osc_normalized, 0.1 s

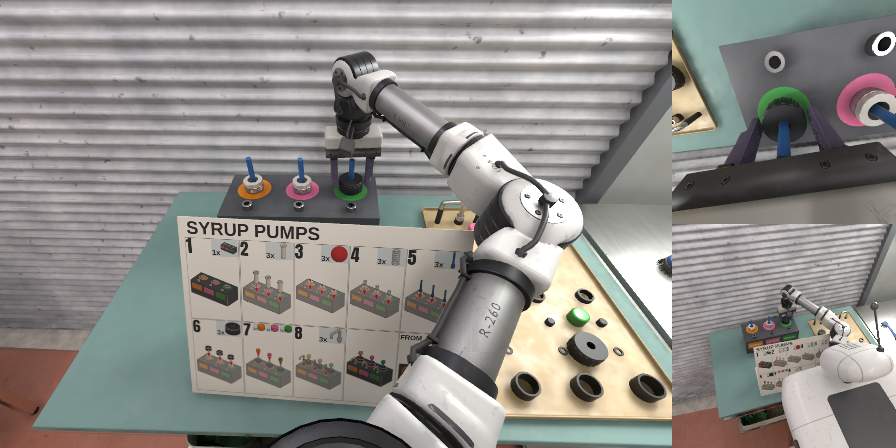R 821 -20 157, 1 0 -100, -7 100 0, 61. Base. Camera 252 2 567, 72 2 -69, 2 -100 0

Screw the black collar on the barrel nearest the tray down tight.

[0.000, 0.000, 0.000, 0.000, 0.000, 0.000, 0.67, 0.000, 0.000, 0.000]
